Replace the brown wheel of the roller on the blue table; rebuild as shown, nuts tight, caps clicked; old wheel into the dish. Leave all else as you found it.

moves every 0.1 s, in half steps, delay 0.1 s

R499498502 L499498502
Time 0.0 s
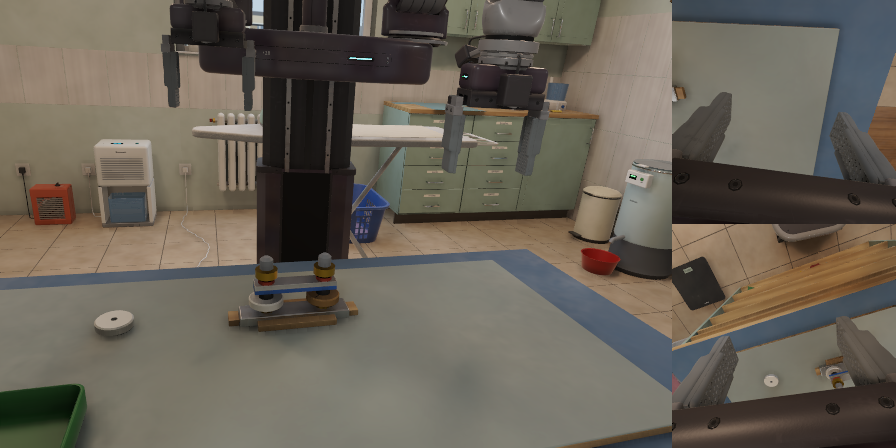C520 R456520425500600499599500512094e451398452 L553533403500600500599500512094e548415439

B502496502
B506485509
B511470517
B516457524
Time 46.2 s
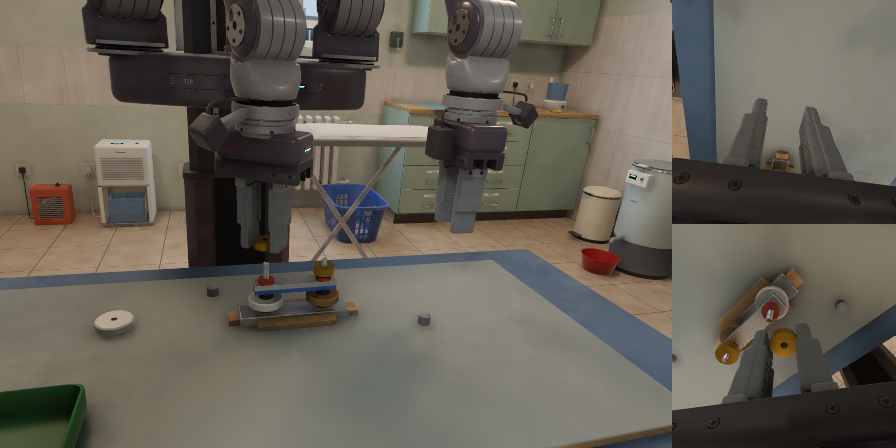C520 R482554378500600500412500547025e457440410 L541549393500600500526500403033e525439436

R488546538500602500500
R489550530500604500500
R493550521500600500500
R496544514498592499500
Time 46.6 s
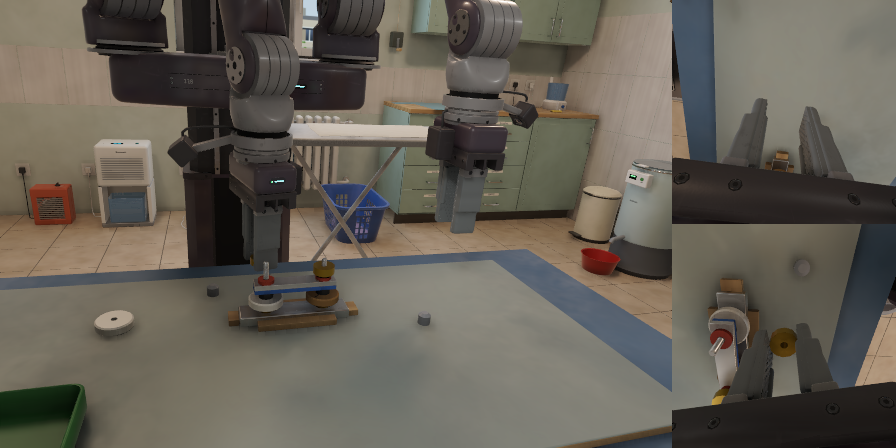C520 R481564385500600500468499595025e460447409 L541549393500600500526500403033e525439436

R497536507498576499500
R497526503500548500500
R497516501500518500500
R499508502
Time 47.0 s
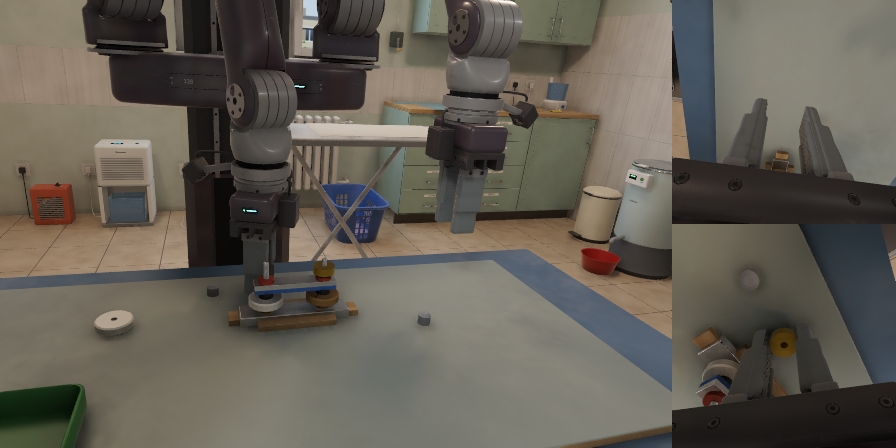C520 R480572386500600501513499599025e461452408 L541549393500600500526500403033e525439436

R499502502
hold
hold
R497498501500500500512
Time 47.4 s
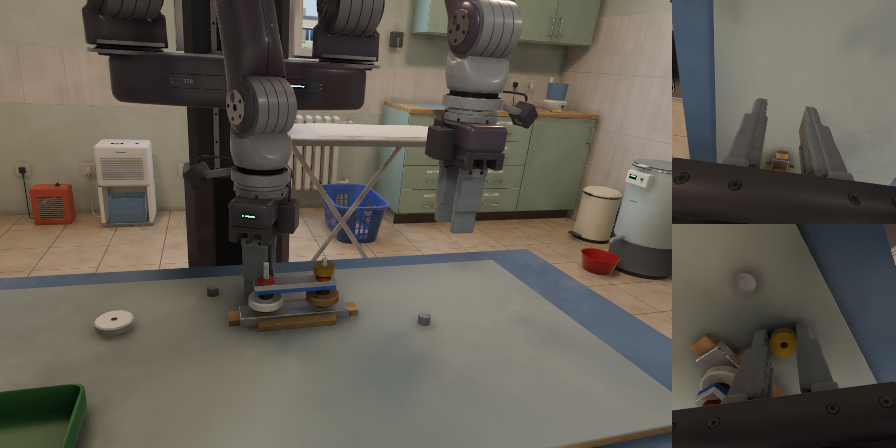C520 R480572386500600500513500599025e461452408 L541549393500600500526500403033e525439436

hold
hold
hold
R499490502500510500500
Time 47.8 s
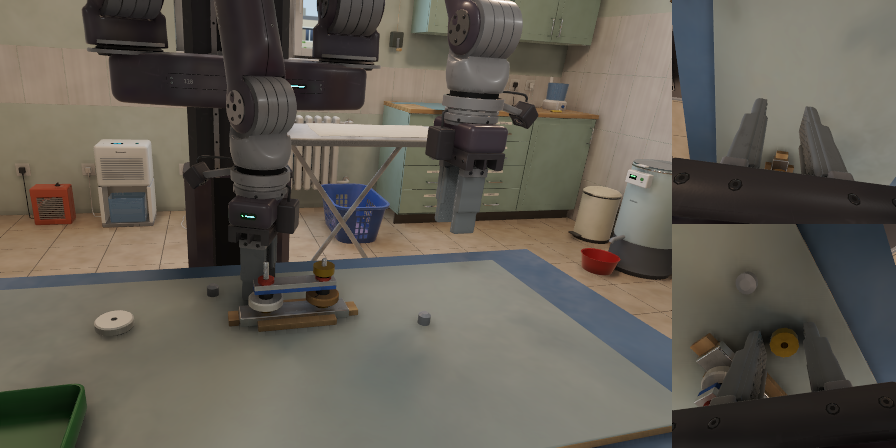C520 R480572386500600500513500599037e461452408 L541549393500600500526500403033e525439436

R502472501500528500500
R505454498498554499500
R511442494498584499500
R523438488500602500500
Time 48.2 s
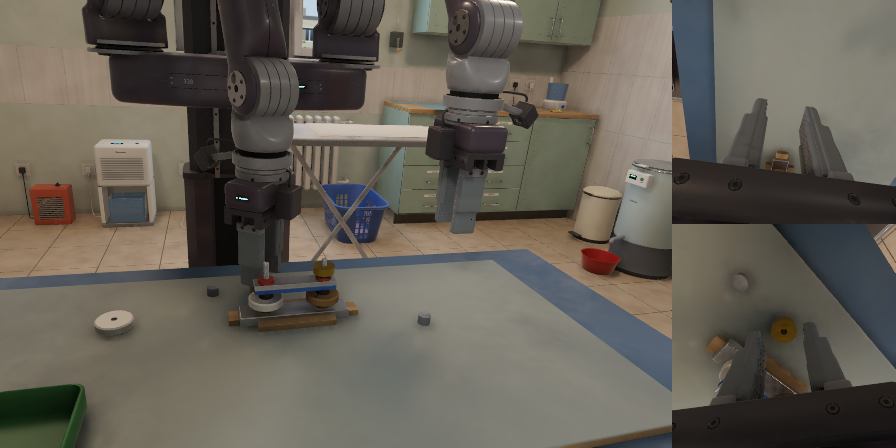C520 R482564385500600499548500588037e460445410 L541549393500600500526500403033e525439436

R534442482502608501500
R545448476499610502500
R550458474499610502500
R556466471500610500500
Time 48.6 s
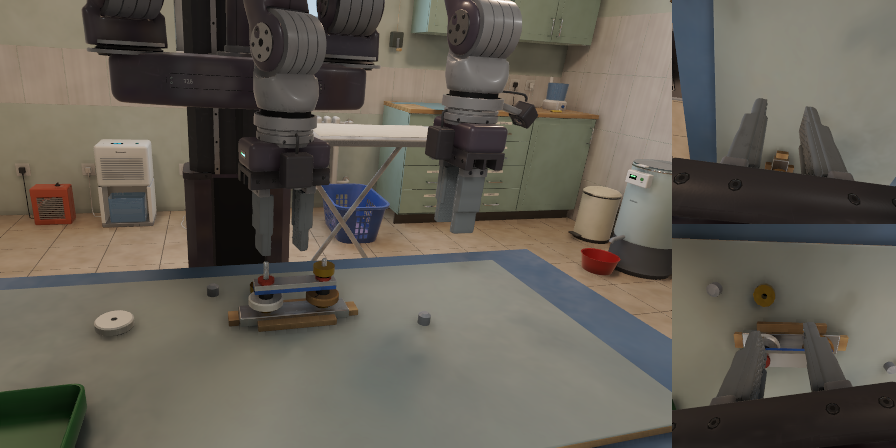C520 R491553380499600500596501527037e461441412 L541549393500600500526500403033e525439436

R556476471500610500500
R548494475498610499500
R528524486498606499500
R511540494498582499500
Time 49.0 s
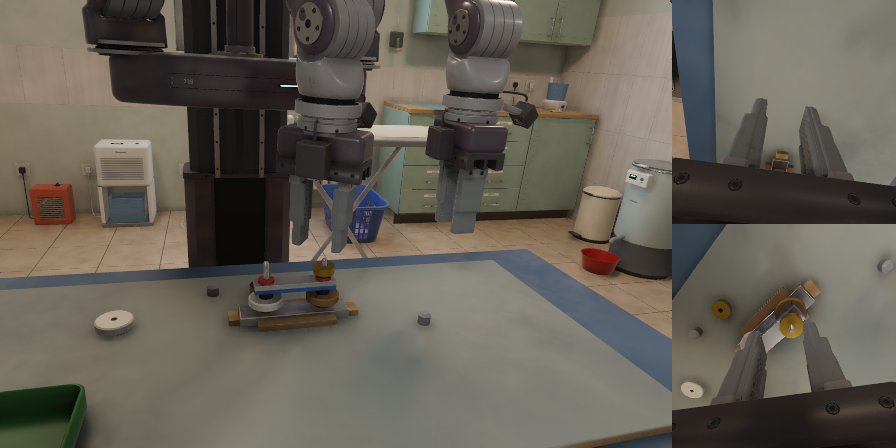C520 R500553375499600500587501451037e465447410 L541549393500600500526500403033e525439436

R503542499498542499500
R499528502499512497500
R497512503
hold
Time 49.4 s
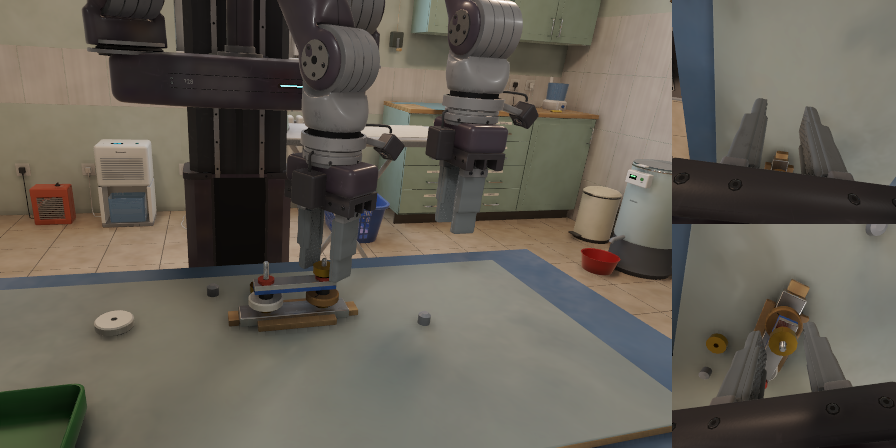C520 R501559375500600500576500435037e467452409 L541549393500600500526500403033e525439436

Re507498494
hold
R497500501
hold
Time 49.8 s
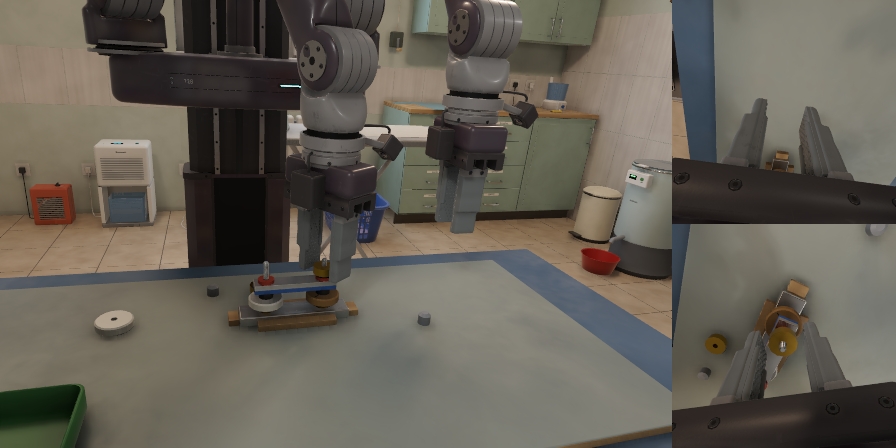C520 R501559375500600500577500436037e467451409 L541549393500600500526500403033e525439436

R497498501500500500463
hold
hold
hold
R499498502500474500500
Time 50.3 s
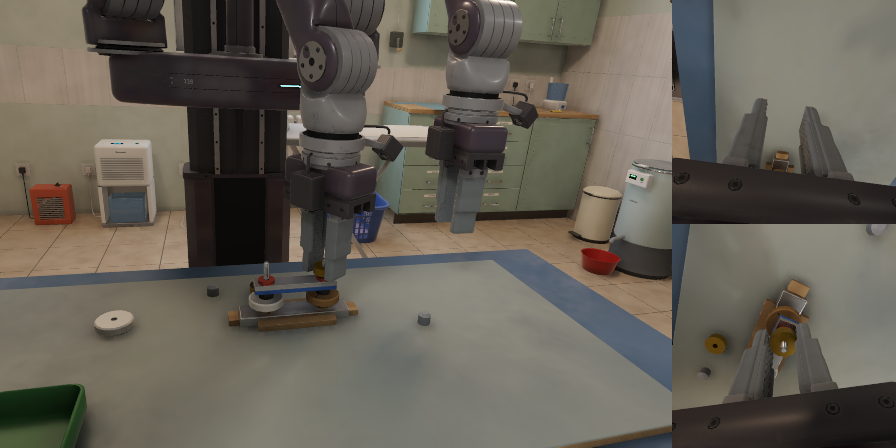C520 R501559375500600500577500436024e467452409 L541549393500600500526500403033e525439436

R499498502500426500500
R497498501500390500500
R497498501500376500500
R497498503500378500500
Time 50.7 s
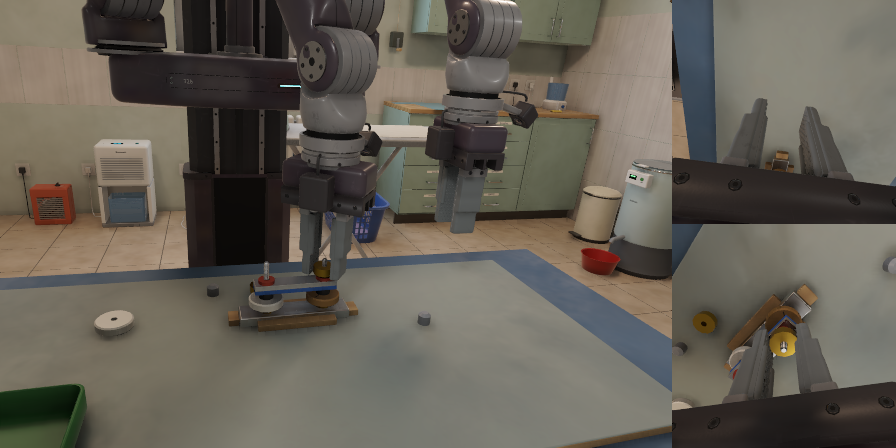C520 R501559375500600500599500486024e467451409 L541549393500600500526500403033e525439436

R497498503502378501500
R497498503502378501500
R497498501502378501500
R497498501500380500500
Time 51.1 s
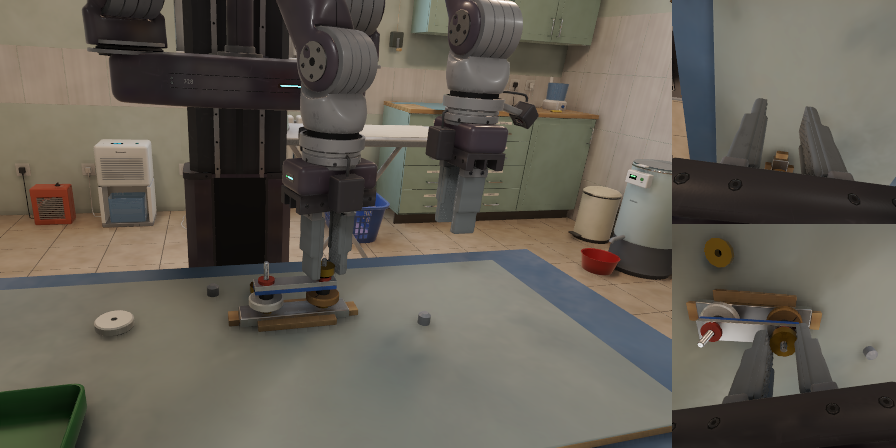C520 R501559375500600500573500568024e467451409 L541549393500600500526500403033e525439436

R497498501500378500500
R497498501500378500500
R497498501500378500500
R497498501501378498500
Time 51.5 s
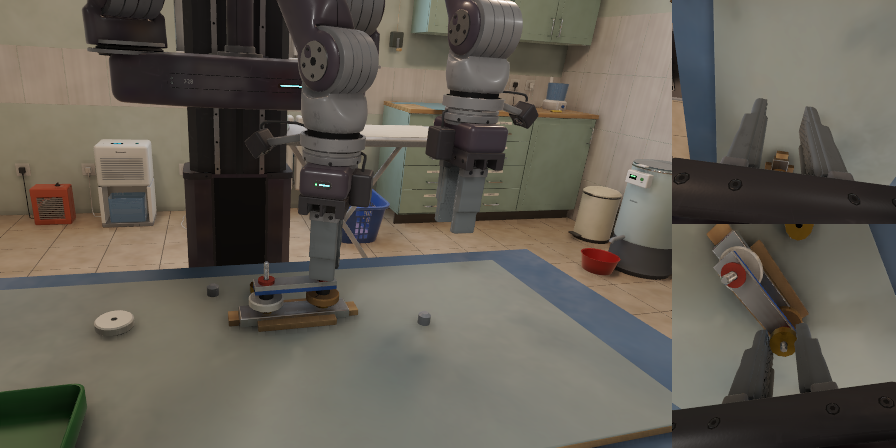C520 R501559375500600500495500600024e467451409 L541549393500600500526500403033e525439436

R497498501501376498500
R497498501500378500500
R497498501500378500500
R497498501500378500500
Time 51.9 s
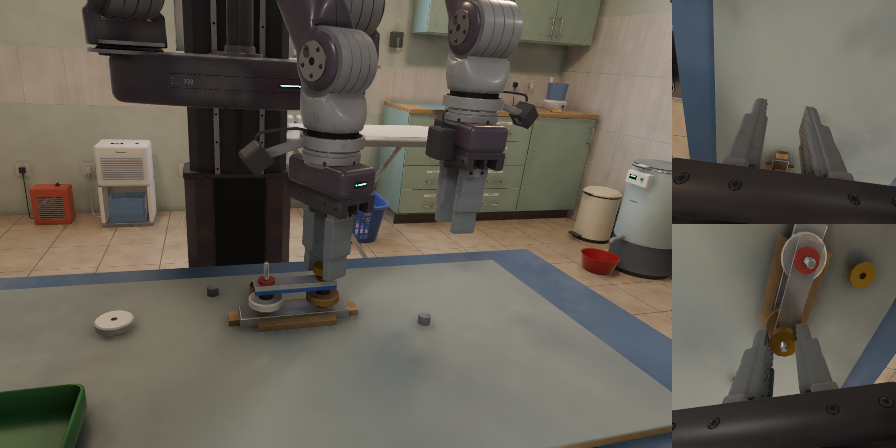C520 R501559375500600500419500559024e467451409 L541549393500600500526500403033e525439436

R497498501500378500500
R497498501500378500500
R497498501500378500500
R497500501500404500500
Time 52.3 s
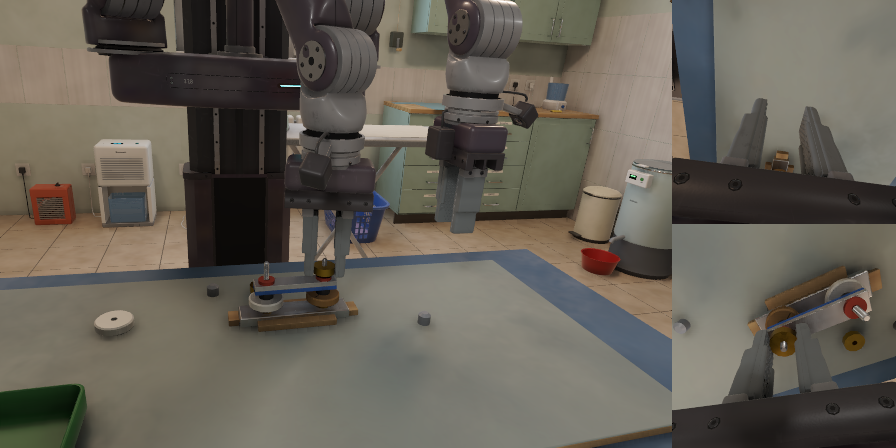C520 R501559375500600500403500475024e467451409 L541549393500600500526500403033e525439436

R497500501500450500500
hold
hold
hold
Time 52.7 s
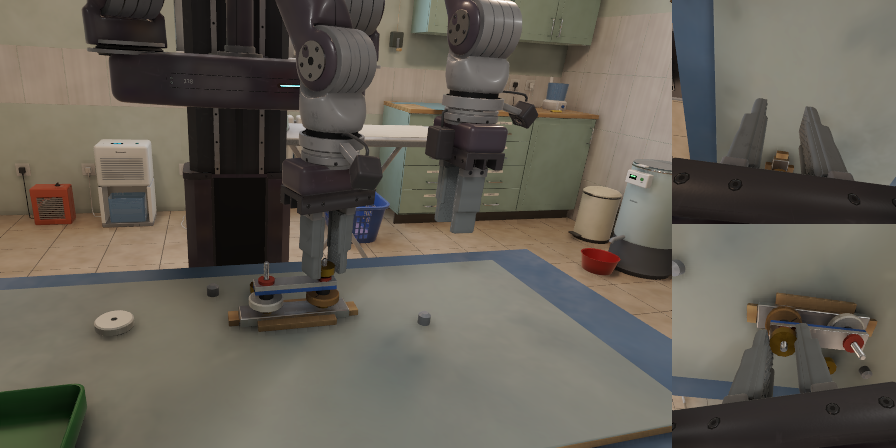C520 R501559375500600500416501445024e467451409 L541549393500600500526500403033e525439436

R497500501499550502510
R497500501499600502508
R499498502499622502500
R499496502498624499500
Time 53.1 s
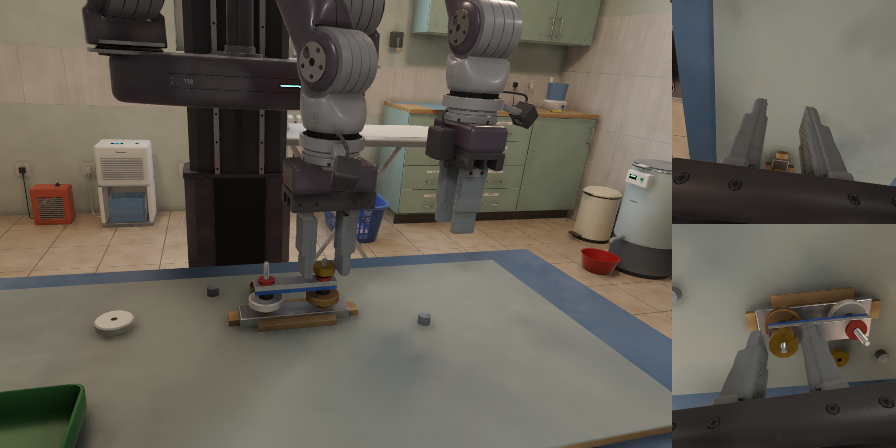C520 R501559375500600500401500487032e467452409 L541549392500600500526500403033e525439436

R497498503498624499500
R497498503499624502500
R497498501499624502500
R497498501500624500500
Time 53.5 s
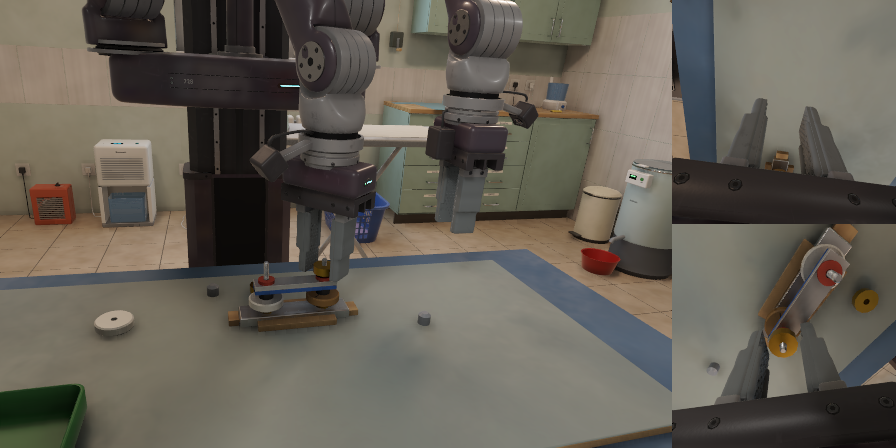C520 R501559375500600500428500569032e467451409 L541549393500600500526500403033e525439436

R497498501500624500500
R497498501499624502500
R499498502499622502500
R499498502498622499500
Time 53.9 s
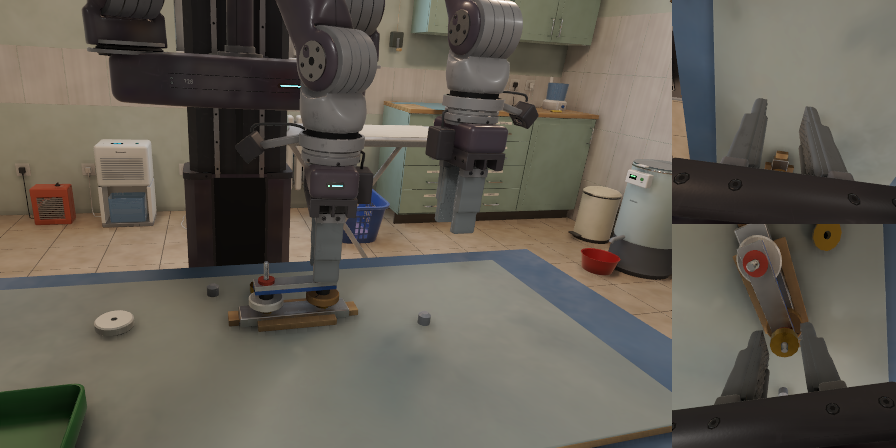C520 R501559375500600500509500600032e467452409 L541549393500600500526500403033e525439436

R497498501498624499500
R497498501500626500500
R497498501500624500500
R497498501500622500500
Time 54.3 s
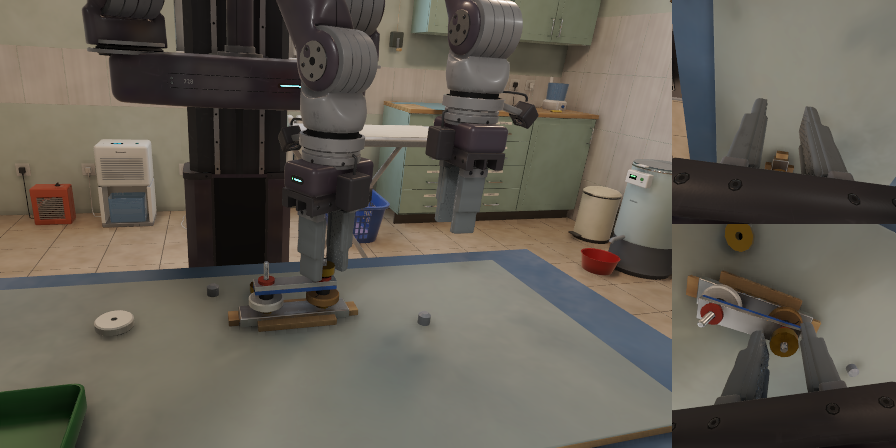C520 R501559375500600500583500555032e467451409 L541549393500600500526500403033e525439436

R497498503500624500500
R497498501499624502500
R497498501499624502500
R499498502498622499500
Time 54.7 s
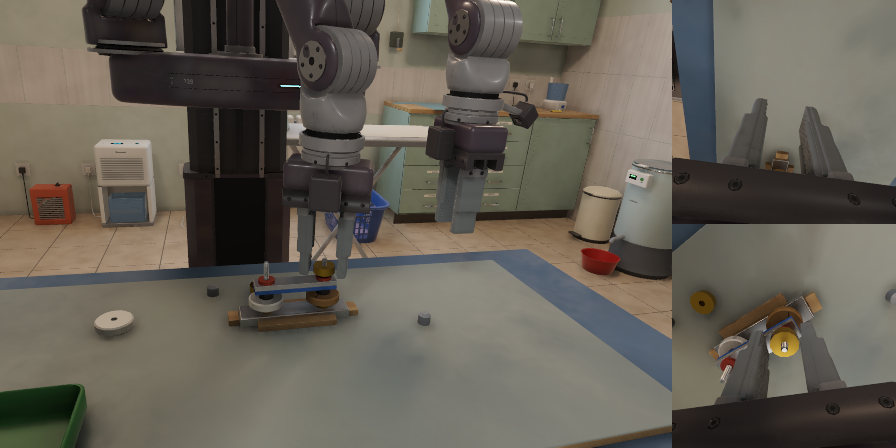C520 R501559375499600500595501469032e467452409 L541549393500600500526500403033e525439436

R499500502498622499500
R497498503498622499500
R497498501499624502500
R497498501499624502500
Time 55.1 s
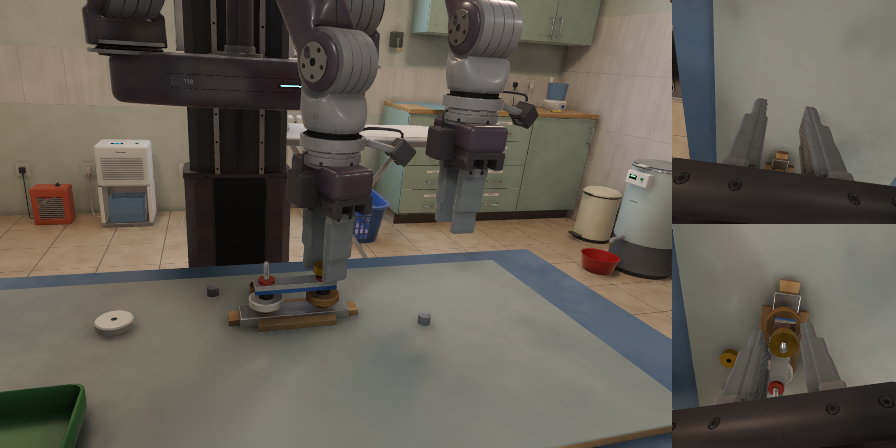C520 R501559375500600500536500407032e467452409 L541549393500600500526500403033e525439436

R499498502498624499500
R499498502498616499500
R497498501500574500500
R497498501500528500500
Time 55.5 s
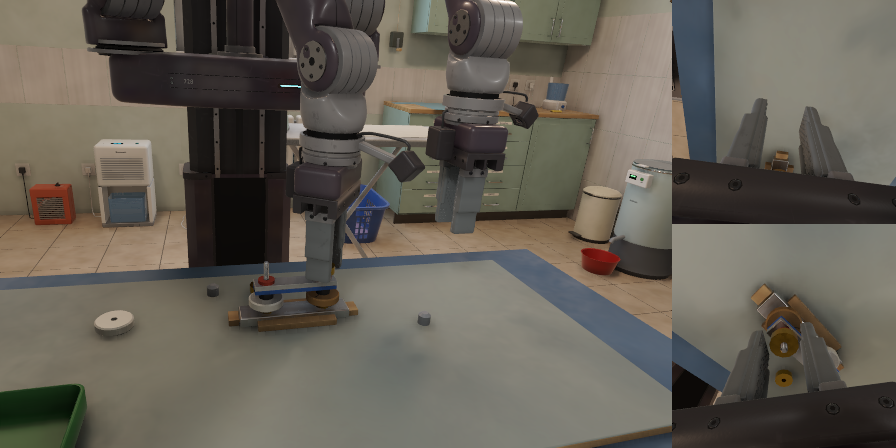C520 R501559375500600500455500411032e467452409 L541549393500600500526500403033e525439436

hold
hold
R497498501500450500489
R497498501500400500500
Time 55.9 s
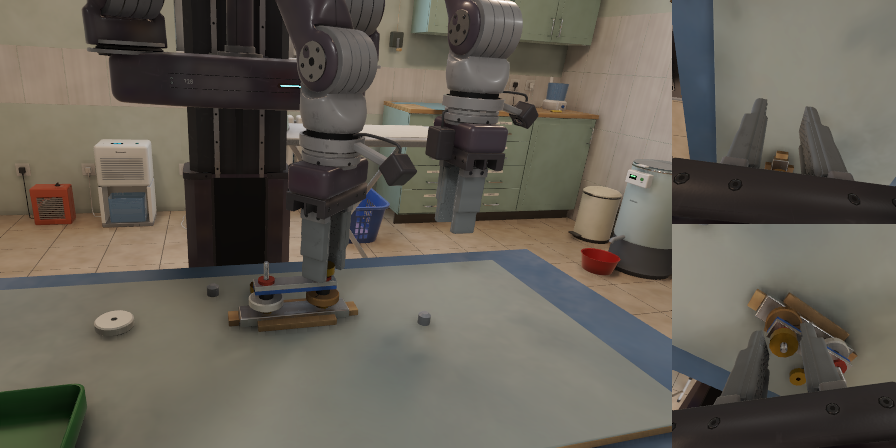C520 R501559375500600500453500412032e467452409 L541549393500600500526500403033e525439436

R497498501500378500500
R497498501501376498500
R497498501501376498497
R497498501500378500500
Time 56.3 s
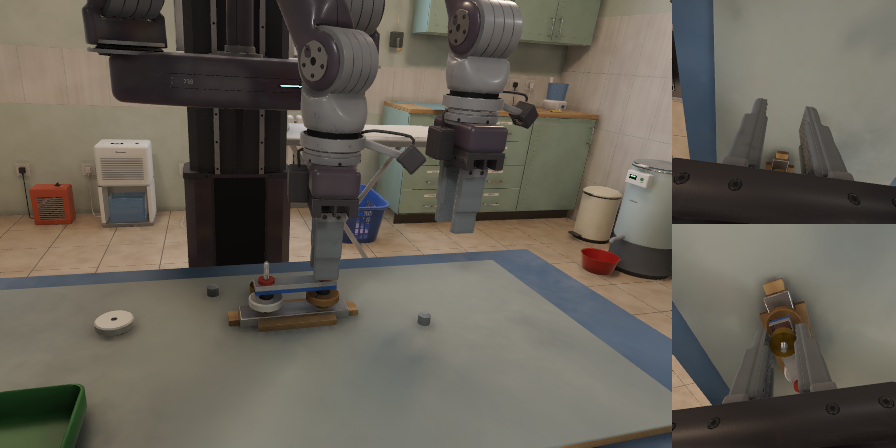C520 R501559375500600500537500407024e467451409 L541549393500600500526500403033e525439436

R497498501500376500500
R497498501502378501500
R497498501502376501500
R497498501503376499500
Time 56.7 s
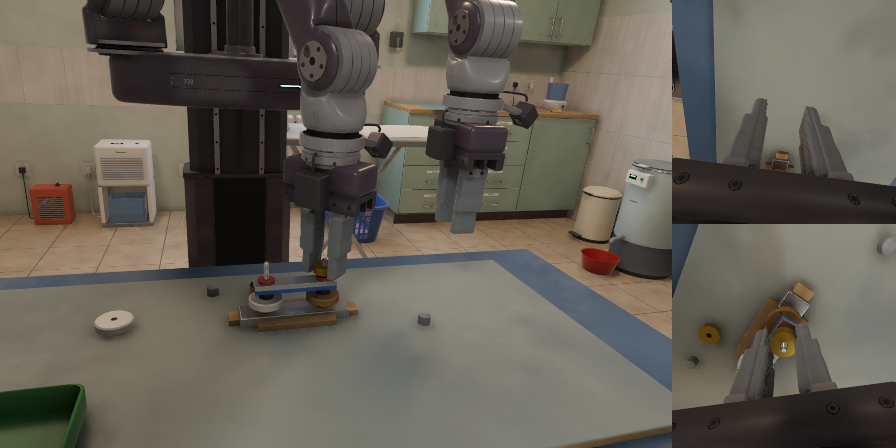C520 R501559375500600500595500470024e467451409 L541549393500600500526500403033e525439436

R497498503501374498500
R497498501500376500500
R497498501500376500500
R497498501502376501500
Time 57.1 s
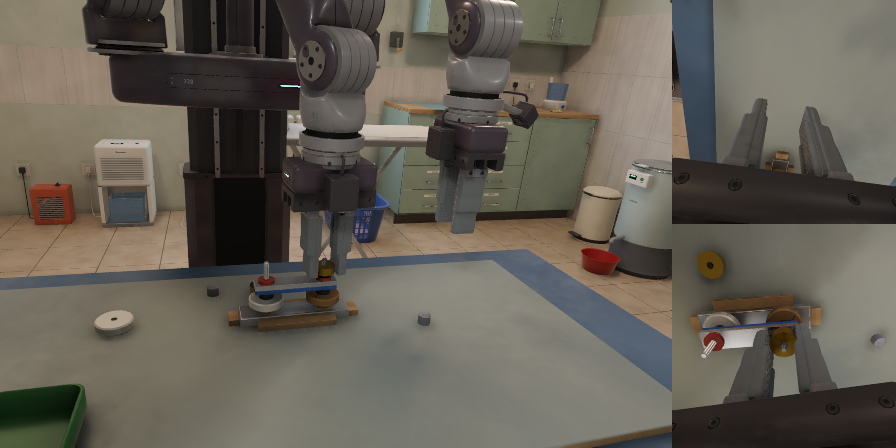C520 R501559375500600500583500556024e467451409 L541549393500600500526500403033e525439436

R497498501500376500500
R497498503500376500500
R497498503500376500500
R497498501502376501500
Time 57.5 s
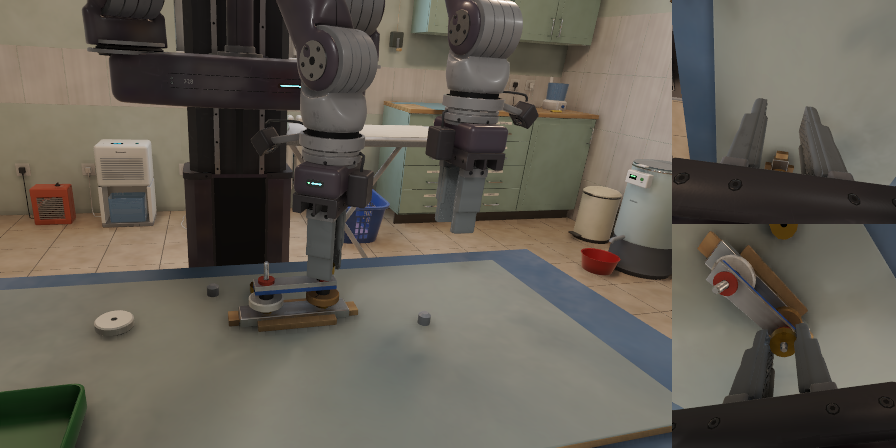C520 R501559375500600500508500600024e467451409 L541549393500600500526500403033e525439436

R497498501502376501500
R497498501501376498500
R497498503501378498500
R497498501500376500500
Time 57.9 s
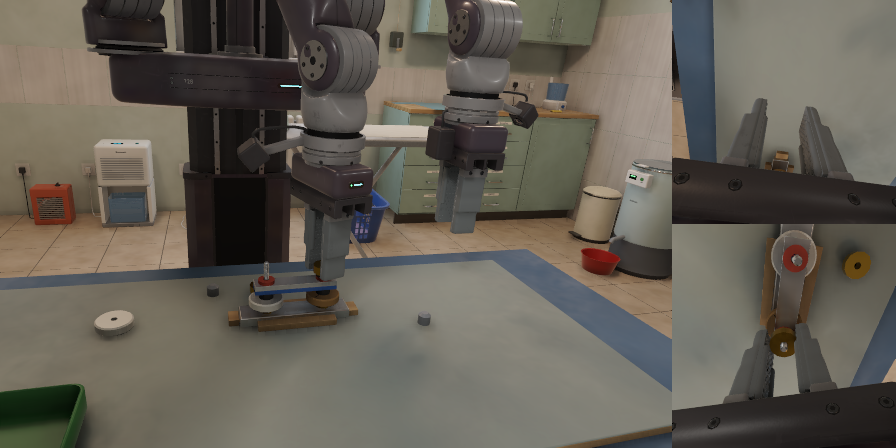C520 R501559375500600500427500569024e467451409 L541549393500600500526500403033e525439436

R497498501500376500500
R497498501500376500500
R497498501500376500500
R497498501500384500500
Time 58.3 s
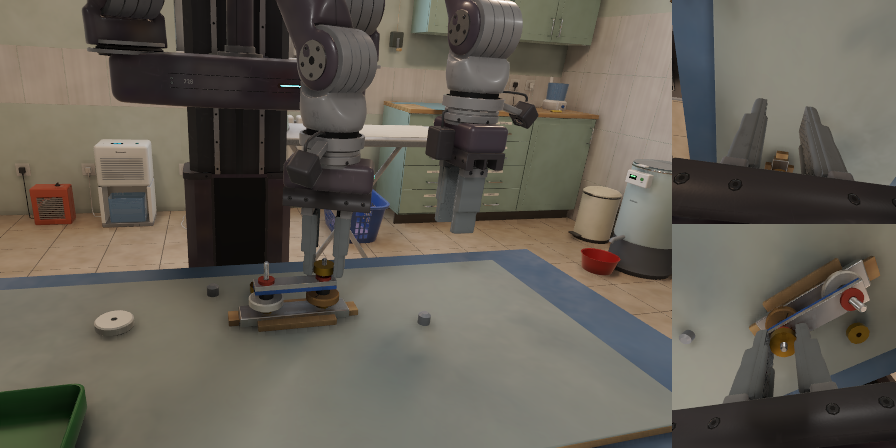C520 R501559375500600500401500486024e467451409 L541549393500600500526500403033e525439436

R497498501500426500500
hold
hold
R497498501500500500500
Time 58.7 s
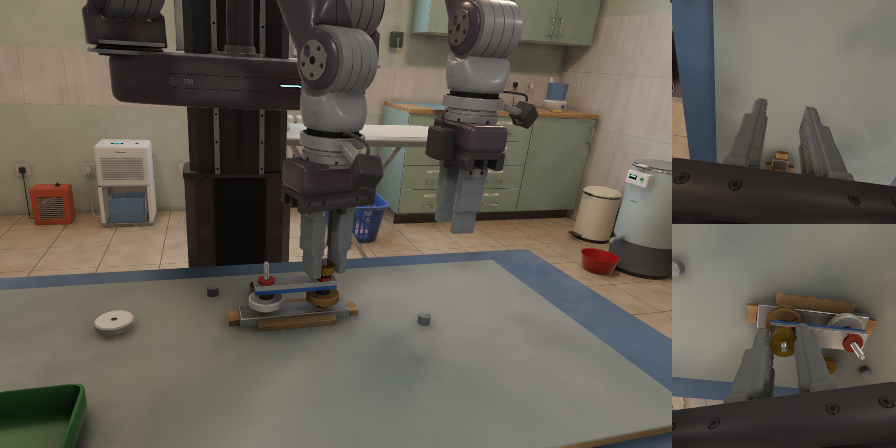C520 R501559375500600500417500445024e467451409 L541549393500600500526500403033e525439436

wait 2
R497498501500550500509
R497498501500600500500
R497498501500622500500
R497498501500622500500
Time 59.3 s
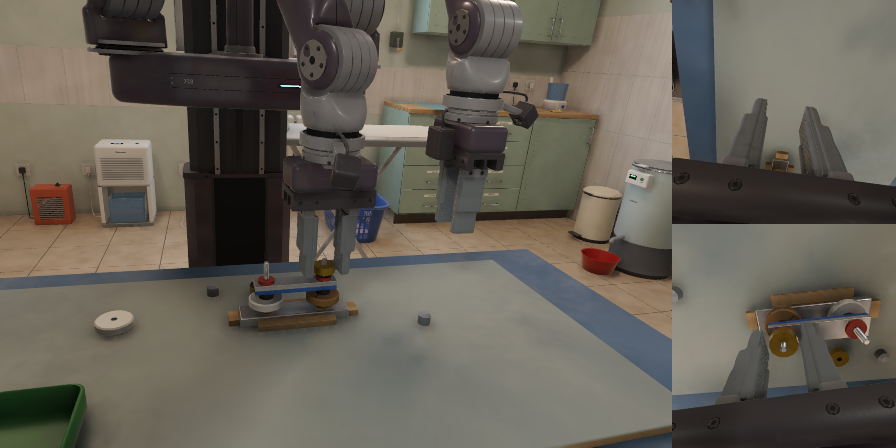C520 R501559375500600500401500487033e467451409 L541549393500600500526500403033e525439436

R499498502499624502500
R499498502499626502500
R498498504500624500500
R497498503498624499500
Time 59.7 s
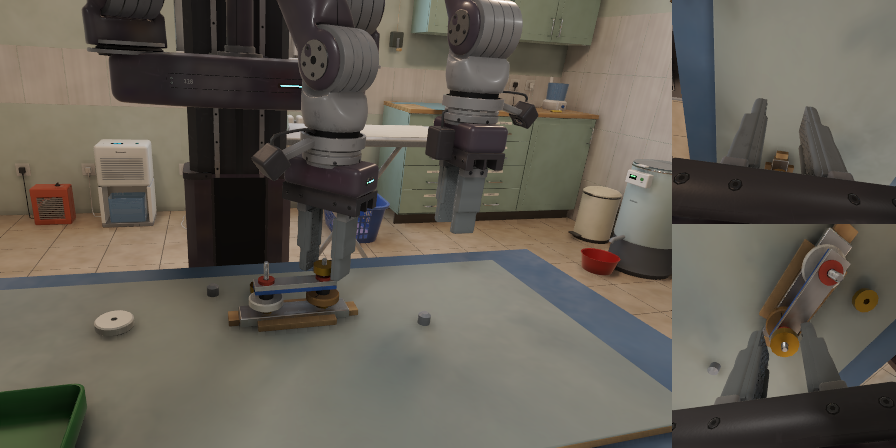C520 R501559375500600500428500570033e467451409 L541549393500600500526500403033e525439436

R497498501499622502500
R497498501499622502500
R497498501500624500500
R497498501498624499500
